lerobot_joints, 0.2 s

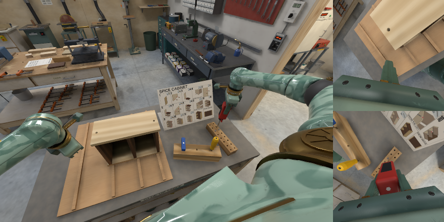R joints 51 78 -69 74 111 -84 -26, 369 -596 1117, 0 -1 -100, 72 -70 1, 42. L joints 62 33 -74 102 81 -103 30, 492 140 1162, 35 0 -94, -86 -40 -32, 0. Torso joints 588. Base. Head -30 45. Camera 86 -41 1628, 61 -35 -71, -50 -87 0
{"right_j1.pos": 51.2, "right_j2.pos": 78.3, "right_j3.pos": -68.8, "right_j4.pos": 74.5, "right_j5.pos": 111.1, "right_j6.pos": -84.3, "right_j7.pos": -26.2, "right_grip.pos": 38, "left_j1.pos": 62.3, "left_j2.pos": 33.4, "left_j3.pos": -73.8, "left_j4.pos": 102.1, "left_j5.pos": 80.9, "left_j6.pos": -103.0, "left_j7.pos": 30.1, "left_grip.pos": 0, "t1.pos": 587.5, "forward.pos": 0.0, "left.pos": 0.0, "turn_left.pos": 0.0, "pan.pos": -30.1, "tilt.pos": 45.0}

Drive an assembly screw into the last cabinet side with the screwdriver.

{"right_j1.pos": 51.2, "right_j2.pos": 78.5, "right_j3.pos": -68.8, "right_j4.pos": 74.7, "right_j5.pos": 111.2, "right_j6.pos": -84.4, "right_j7.pos": -25.8, "right_grip.pos": 1, "left_j1.pos": 62.3, "left_j2.pos": 33.4, "left_j3.pos": -73.8, "left_j4.pos": 102.2, "left_j5.pos": 80.9, "left_j6.pos": -103.0, "left_j7.pos": 30.1, "left_grip.pos": 0, "t1.pos": 587.6, "forward.pos": 0.0, "left.pos": 0.0, "turn_left.pos": 0.0, "pan.pos": -29.9, "tilt.pos": 45.0}
